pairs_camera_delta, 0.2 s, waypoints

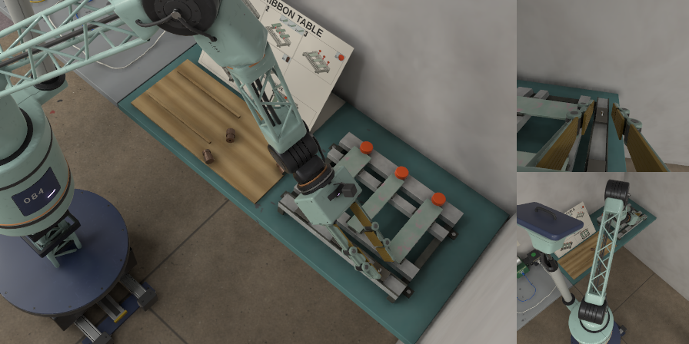R 279 209 1351, 60 77 21, -66 63 -41, 47. Base. Camera 1349, 5 -51 -86

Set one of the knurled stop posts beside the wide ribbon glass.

position x=-25 y=-36 z=-1 rotation rx=+0.1 ry=+0.3 rz=-0.5 | base forward=-1 left=+0 turn_left=+0.0
